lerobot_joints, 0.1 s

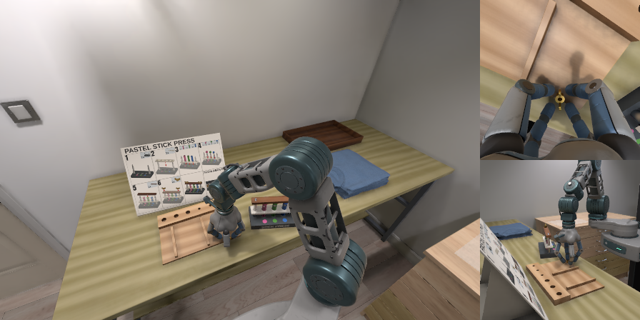R joints 55 -88 22 117 0 41 137, 444 53 27, 0 0 -100, -23 -97 0, 34, tips 0 -26 157, 27 0 157, 0 26 157, -26 0 157. Torso joints 539. Base. Camera 22 136 724, 75 -24 -61, -31 -95 0
{"j1.pos": 55.3, "j2.pos": -88.5, "j3.pos": 21.8, "j4.pos": 117.2, "j5.pos": -0.1, "j6.pos": 40.9, "j7.pos": 136.6, "grip.pos": 21, "thumb_x.pos": 0.0, "thumb_y.pos": -26.4, "thumb_z.pos": 157.4, "index_x.pos": 26.8, "index_y.pos": 0.0, "index_z.pos": 157.2, "middle_x.pos": 0.0, "middle_y.pos": 26.4, "middle_z.pos": 157.4, "ring_x.pos": -26.3, "ring_y.pos": 0.0, "ring_z.pos": 157.3, "t1.pos": 539.1, "forward.pos": 0.0, "left.pos": 0.0, "turn_left.pos": 0.0}

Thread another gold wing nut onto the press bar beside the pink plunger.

{"j1.pos": 55.3, "j2.pos": -88.5, "j3.pos": 21.8, "j4.pos": 117.3, "j5.pos": -0.1, "j6.pos": 40.9, "j7.pos": 136.6, "grip.pos": 15, "thumb_x.pos": 0.0, "thumb_y.pos": -21.5, "thumb_z.pos": 157.4, "index_x.pos": 22.8, "index_y.pos": 0.0, "index_z.pos": 157.2, "middle_x.pos": 0.0, "middle_y.pos": 21.5, "middle_z.pos": 157.4, "ring_x.pos": -21.3, "ring_y.pos": 0.0, "ring_z.pos": 157.3, "t1.pos": 539.1, "forward.pos": 0.1, "left.pos": 0.0, "turn_left.pos": 0.0}
